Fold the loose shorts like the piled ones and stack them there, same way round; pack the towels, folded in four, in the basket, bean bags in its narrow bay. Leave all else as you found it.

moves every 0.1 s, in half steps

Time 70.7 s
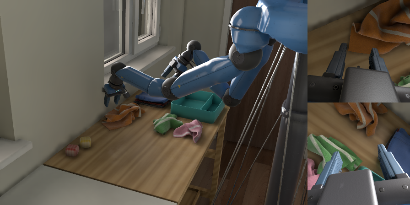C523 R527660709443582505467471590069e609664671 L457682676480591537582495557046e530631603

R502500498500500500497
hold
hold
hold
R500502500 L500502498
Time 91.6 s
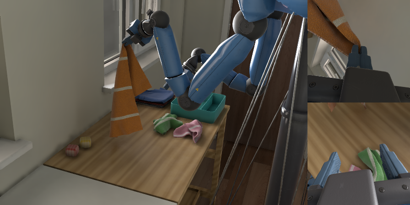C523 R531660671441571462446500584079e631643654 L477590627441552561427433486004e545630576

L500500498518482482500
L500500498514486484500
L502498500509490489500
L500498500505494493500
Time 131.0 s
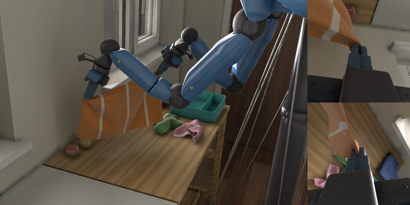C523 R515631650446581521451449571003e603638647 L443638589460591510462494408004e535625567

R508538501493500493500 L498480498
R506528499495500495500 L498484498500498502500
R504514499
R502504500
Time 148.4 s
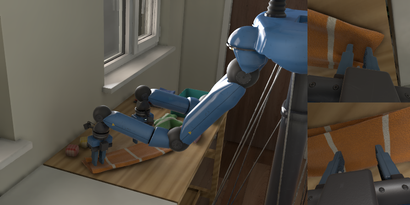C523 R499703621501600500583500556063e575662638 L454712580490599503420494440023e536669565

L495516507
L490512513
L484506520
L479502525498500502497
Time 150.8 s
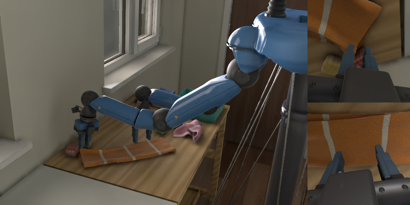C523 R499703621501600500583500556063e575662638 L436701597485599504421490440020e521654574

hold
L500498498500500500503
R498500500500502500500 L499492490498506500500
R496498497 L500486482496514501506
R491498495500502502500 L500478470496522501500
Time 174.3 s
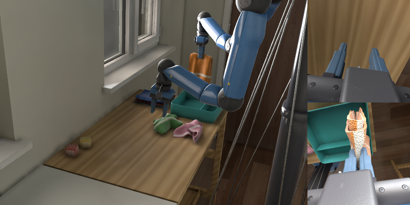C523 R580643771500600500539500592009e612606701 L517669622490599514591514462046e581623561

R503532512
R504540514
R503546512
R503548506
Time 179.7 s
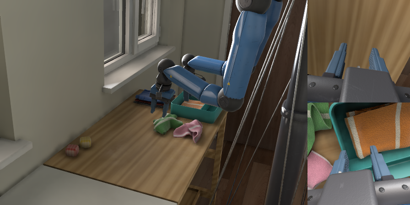C523 R560689723507598517538482590044e619621664 L517669622490599514591514462046e581623561

R513440462485500506500
R517442462487500508500
R522444463489500507500
R525448462491500507500
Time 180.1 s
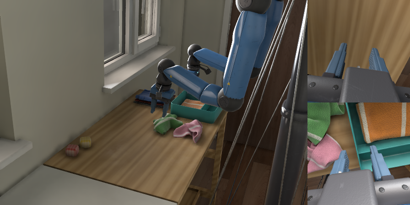C523 R564675714500600506539494592044e625622660 L517669622490599514591514462046e581623561

R524460469493500505500
R519472477493500505500
R510486487
hold
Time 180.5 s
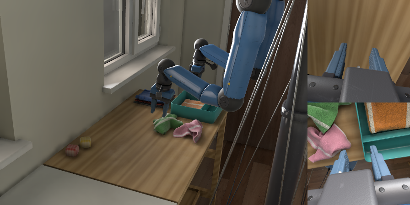C523 R568668709496600502539500592044e630623656 L517669622490598514591514462046e581623561

R500500500
hold
R498498502 L500500502
R495496509502494500500 L505498509500494500500
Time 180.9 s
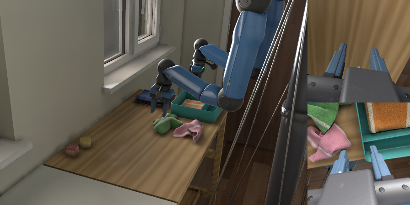C523 R568668709497600502539500592044e630623657 L517669622490599514591514462046e581623561

R492494517502488500500 L511498521502488498503
R485490526502482502500 L516496534503480496500
R480486535504476501500 L522496544503474494506
R480486537504474501500 L522496546503470494500
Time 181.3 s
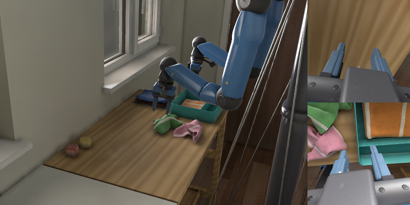C523 R565666714496600503526498597044e626622660 L520669629491599515596512476052e580622563

R478486535504474503500 L522498546503470494500
R480488533504474503500 L522498546503472494500
R480486531506474501500 L522498544503470494504
R479486529506474501500 L522496544503470494500
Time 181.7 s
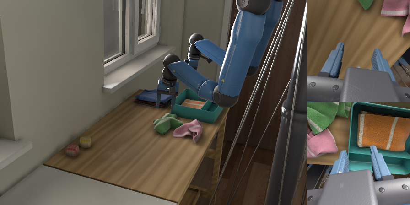C523 R560663722493600506506495600044e621621665 L525668639492599515600508499056e578622568

R479490527504472501500 L522498544503472494500
R479492525504472501500 L521498542503472494500
R479492523504474501500 L521500542503470494505
R478492521504474503500 L521498542505470495500
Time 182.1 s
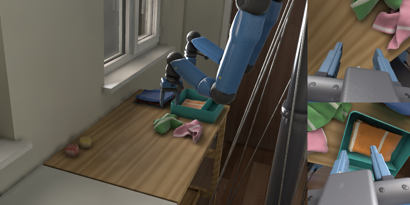C523 R556661727491599507485491599044e617620669 L530668649493599515598503522061e576621573

R480494517504474501500 L521498540503470494500
R480494515504474499500 L519498540503472494500
R479496513502474498500 L521500540503472494504
R479498513502474498500 L519500538501470494500
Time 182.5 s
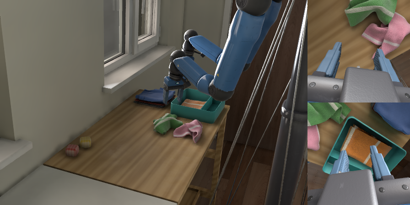C523 R551660731489599507466489593044e614618672 L534668658494599516590498543065e575619579

R479498511502474498500 L519500538501470494503
R479496511501474496500 L519502538501472494500
R481496510501472496500 L521502538501472494500
R481496510502472498500 L521502536501470494500
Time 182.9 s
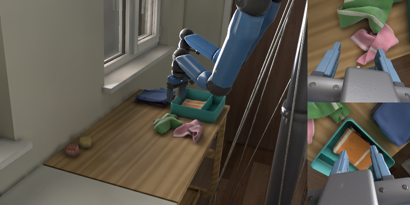C523 R547660733491599506449490586044e609616676 L538669665495599515580495560068e574617585

R481498510500474498500 L519504536501470494504
R481498510499474496500 L519504536501470494500
R483498510501474496500 L518504534501472494500
R483498510502474498500 L518504534501472494500
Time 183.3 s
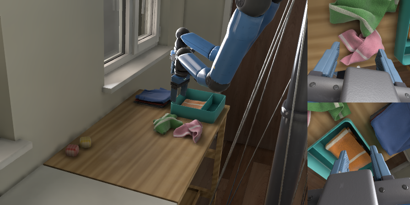C523 R542659736492600505431491571044e605614680 L543670674496599515561491578072e574615591

R485498508502474498500 L518504534503470494505
R485498508501474496500 L518506532503470494500
R487498506501474496500 L518506532501472494500
R487498506502478498500 L515504526499478494500
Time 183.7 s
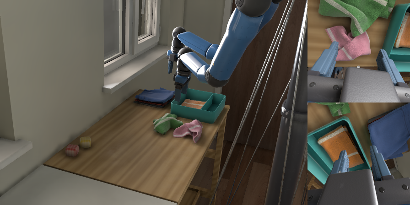C523 R539659738494600504417492556044e601612682 L547671682498599515542487590077e574612597

R490500503500486498500 L510502519501484496500
R496500501500492500500 L505502509502492498500
hold
R502498500500500500500 L502498498
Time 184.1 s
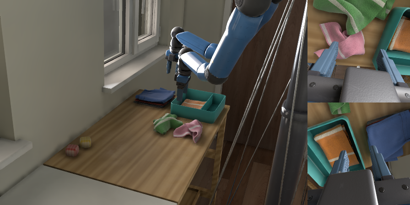C523 R538659738494600504413493549044e600611683 L548672685499599515534486593077e573610599

hold
hold
R500508500e500510500 L500508500e500508500
R500522500e500522500 L500522500e500522500
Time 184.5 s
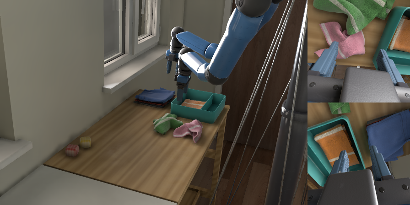C523 R538660738494600504413493550044e600611683 L548672684499599516534486593077e574611599

R500536498e500536500 L500536500e500534500
R500546500e500542498 L500546500e500540500
R500548500e500542500 L500548500e500542500
R500544500e500542500 L500544500e500540500
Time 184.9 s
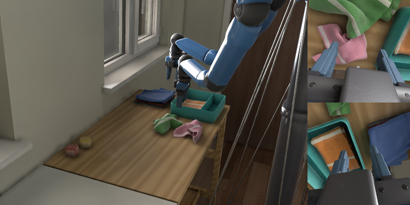C523 R538670738494600504413493550044e600620683 L548682684499599515534486593077e574620599

R500540500e500540500 L500540500e500540500
R500540500e500540500 L500540500e500540500
R500538500e500540500 L500536500e500540500
R500538500e500540500 L500538500e500540500
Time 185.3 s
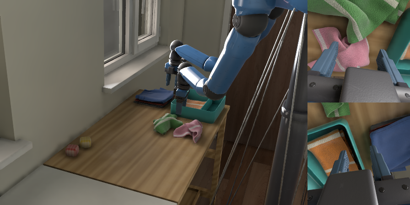C523 R538679738494600504413493550044e600629683 L548691684499599516535486593077e574628599

R500538500e500540500 L500540500e500540500
R500536498e500540500 L500536500e500540500
R500526498e500540500 L500524500e500540500
R500512500e500524500 L500512500e500524500
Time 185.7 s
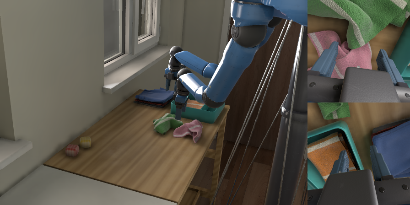C523 R538686738494600504413493550044e600638683 L548699684499599516535486593077e574637599

hold
hold
hold
hold
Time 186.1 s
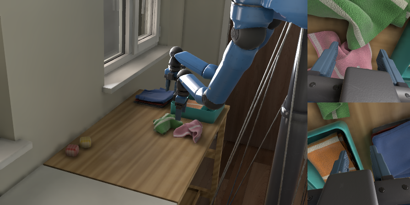C523 R538687738494600504413493550044e600638683 L548699684499599516535486593077e573638599

L500506500
L500514502
L501522504
L501528504
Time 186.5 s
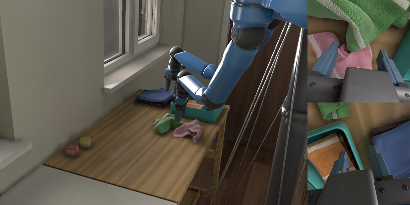C523 R537687738494600504413493550044e600638683 L548702685499599516534486593077e573638600

L501532504
L499532504500498502497
L499530506
L499528506500500500500
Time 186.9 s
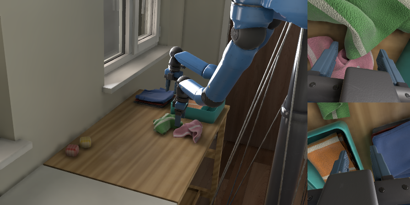C523 R538687738494600504413493550044e600638683 L548708686498599515534486593077e573636602

L499524504
L500518500500500500484
L500508498
L499502496500500500490
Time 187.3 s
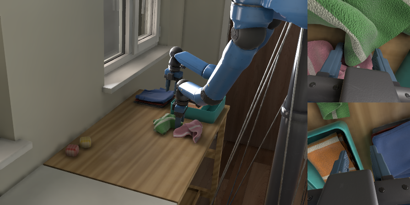C523 R537687738494600504413493550044e600638683 L548713686498599515534487593058e572635604

L497500492500500500490
L497500488500500500490
L494502487500500500490
L494504483500500500490
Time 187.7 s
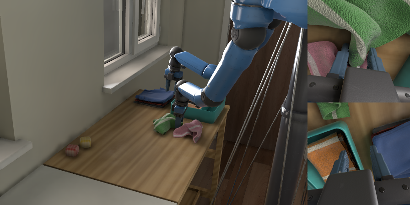C523 R538687738494600504413493550044e600638683 L547713684498599515534487593038e572637602

L494502483500500500490
L494502483500500500490
L496502484500500500490
L497502488500500500490
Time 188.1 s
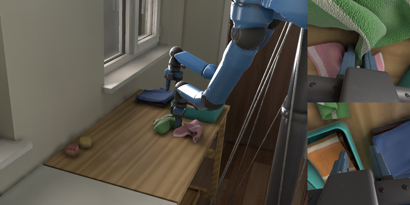C523 R538687738494600504413493550044e600638683 L545714680498599515534487593018e573639598

L497500494500500500491
L499500494500500500495
L499500496500500500495
hold
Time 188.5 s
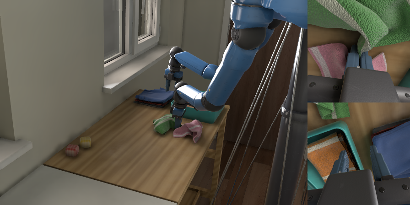C523 R537687738494600504413493550044e600638683 L545714679498599515534486593007e573639597

hold
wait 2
R497500490 L500490500
R491500479500498498500 L500480500
R486502470 L498472496
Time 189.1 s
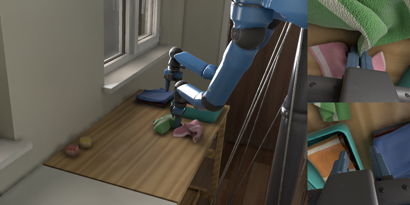C523 R537687736495600504413494549044e600639682 L545712679498599515534486593007e573640596

R481506464500498498500 L495464495
R483510464498496498500 L493462493
R486512466498496498500 L493464493
R486512471498496498500 L493466491502496500500
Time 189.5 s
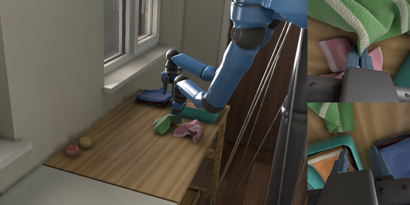C523 R533689728496600503412495547044e599639679 L544704678498599515534486593007e573641594

R489514475498496496500 L493466489502494500500
R491520477498496496500 L490468485504494499500
R493528479 L486468482504494499500
R496534482500496498500 L485470478504494498500
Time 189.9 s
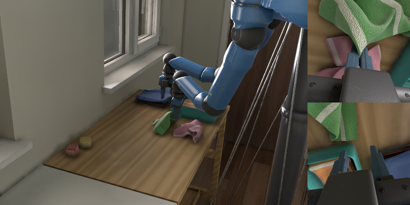C523 R531693723498600501411498545044e598639678 L541697675498598518530484594007e573642590

R498536484498496498500 L483472478504494498500
R499532490498498498500 L487480479502494500500
R501524494 L490486485
L495490493500498500500
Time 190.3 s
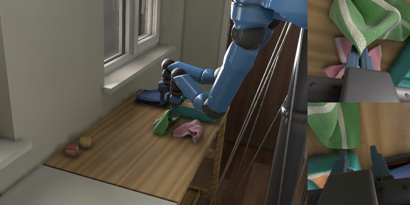C523 R530700721500600500410500543044e597639677 L539692671498598520526481595007e573644587

R502504498 L500496498
hold
L500500500
R500498500
hold
R500500500
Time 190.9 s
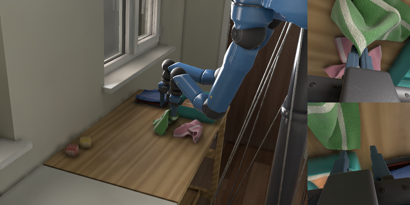C523 R531701721500600500410500543044e597639677 L538692670498598520526482595007e573644587

R500508500500502498500
R502516498500508498500
R503526496498512498500
R505534495498516498500
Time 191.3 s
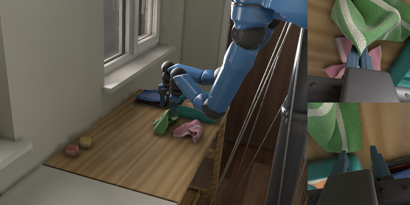C523 R531704720501600500412501547044e597639677 L538692670498598520526482595007e573644587

R505536495498518498500
R505534495498516496500
R504528498499512496500
R502520498500510498500
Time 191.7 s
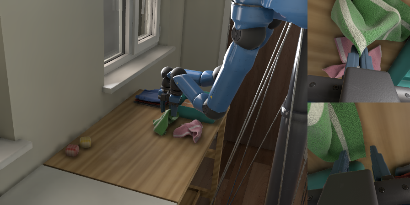C523 R532712720504600498419504558044e595638678 L538692670498598520526482595007e573644587

R502510498
hold
hold
R502502500
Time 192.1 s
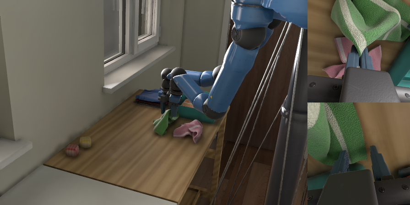C523 R532714719504600498420504560044e595638678 L538692670498598520526482595007e573644587

R502506500
R500510500
R500508500
R502506500
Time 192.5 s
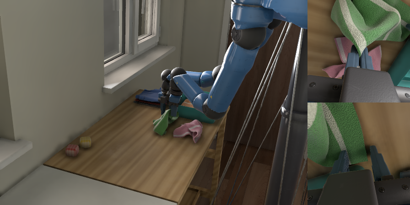C523 R532716719504600497420504560044e595638678 L538692670498598520526482595007e573644587

R502506500
hold
R500502500
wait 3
R500504500
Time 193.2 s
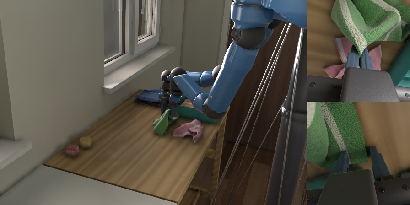C523 R532716719504600497420505560044e595638678 L538692670498598520526482595007e573644587

hold
R500504500
R500506500
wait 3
R502506498500500502493
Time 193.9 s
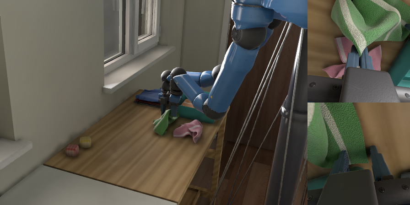C523 R532717719504600497420505560044e594637679 L538692670498598520526482595007e573644587

R504506498
R505506495500500500484
R509506493
R511506493500500500475
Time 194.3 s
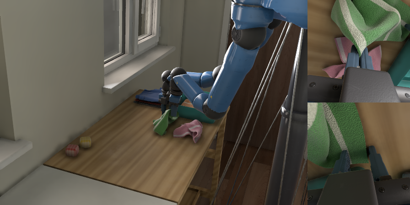C523 R533717719504600497420505560033e596638678 L538692670498598520526482595007e573644587

R509506493
R509506495500500502490
R509506493500500500500
R509506493500500500495
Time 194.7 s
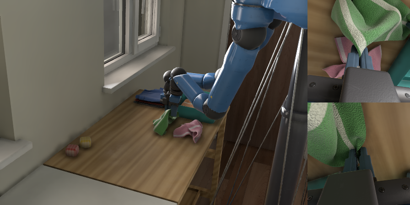C523 R535716717503600498420504560009e598640676 L538692670498598520526482595007e573644587

R511506493500500500495
R511508493
hold
hold
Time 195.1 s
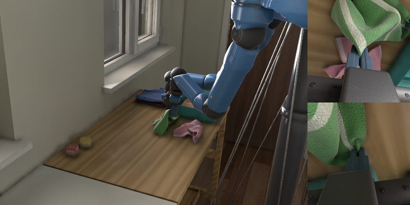C523 R536716717503600498420503560004e600641675 L538692670498598520526482595007e573644587

R504508498500500498490
hold
hold
R502498500500504500500 L498498500500498500500
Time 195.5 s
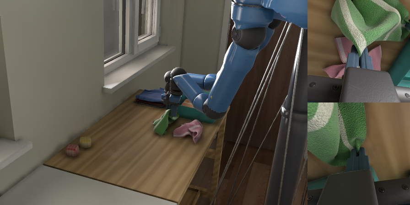C523 R536716716503600498420504560003e600641675 L538692670498598520526482595007e573644587

R498486500500508502500 L498494500
R492472501501514504500 L496490497500496500500
R488460500502518504500 L491486493500494500500
R486456498502518504500 L489484491500494500500
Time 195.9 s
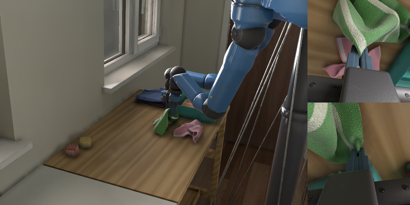C523 R535711717501600499426501567003e601642674 L537690669497598519523482596007e573644587

R485454496502518504500 L489484489500494500500
R487456496503520506500 L488484487
R487458496503520506500 L486484486500496498500
R487458494501520504500 L484482486500494498500
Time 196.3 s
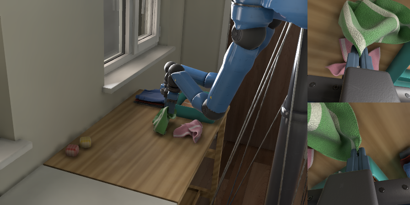C523 R532701716497600501436497577003e602642673 L534686667497598519519482596007e572644586

R487458492499522504500 L484480484500494500500
R485458490499526504500 L481478480
R484456486497528504500 L477476475502498502500
R482454482495528505500 L474474471502496502500
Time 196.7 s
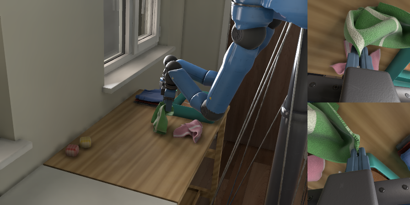C523 R528692713494600501452497588003e600642672 L530681663496598520517481597007e571644584

R481454480494528503500 L472472469
R481454478494528503500 L469472466500496500500
R481456476495526505500 L467472464502496500500
R481458474497526504500 L467474462502496502500
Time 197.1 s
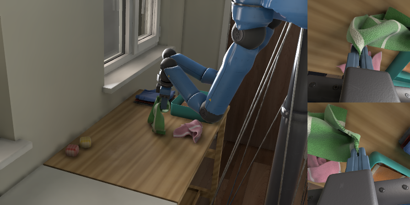C523 R524682708491600498472499596003e598641672 L523675655496598521514480597006e569645581

R480460472497528504500 L467474460
R480464470494528503500 L467476460500496502500
R482470470494528503500 L465478460
R484474472495528505500 L467482462502498500500
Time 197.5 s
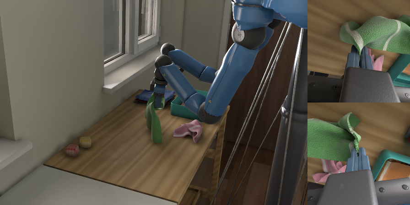C523 R520674702488599497493502600003e596640671 L515670646494597522512479597007e567645579

R484476470495526505500 L467484462502498502500
R486480468492526503500 L467486462
R487480463492526503500 L467486462500500502500
R487482461495524505500 L467486460502500504500
